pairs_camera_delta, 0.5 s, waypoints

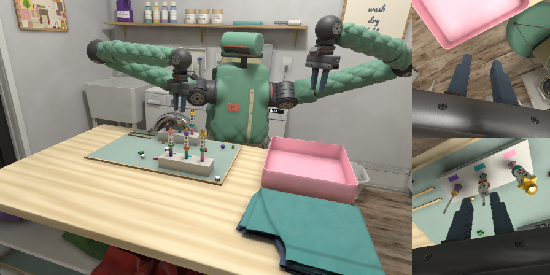R -117 -125 1149, -7 93 37, 88 23 -41, 25. L 424 -190 1003, -3 93 36, -52 -32 79, 27. Camera 1322, 3 -93 -36

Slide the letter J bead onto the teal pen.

R: position x=-14 y=-50 z=-14 rotation rx=+0.6 ry=+17.6 rz=+12.6 | L: position x=+1 y=+0 z=+0 rotation rx=+0.0 ry=+0.0 rz=+0.1
